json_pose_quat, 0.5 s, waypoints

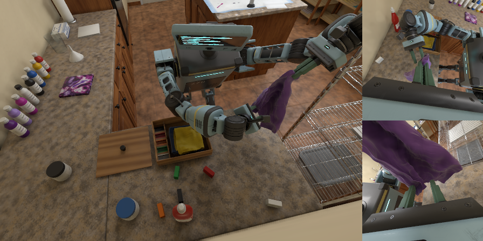R 541 94 1155, -49 76 -41, 83 27 -49, 38. L 537 177 1343, 1 -71 -71, -100 -1 0, 3. Base. Camera 933 -282 1763, -57 7 -82, 19 98 -5
{"right": {"position": [0.541, 0.094, 1.155], "rotation": [0.529, -0.594, -0.595, -0.114], "gripper": 0.038}, "left": {"position": [0.537, 0.177, 1.343], "rotation": [0.267, 0.657, -0.650, 0.272], "gripper": 0.003}, "base": [0.000, 0.000, 0.000]}

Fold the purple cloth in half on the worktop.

{"left": {"rotation": [0.267, 0.658, -0.649, 0.273]}}
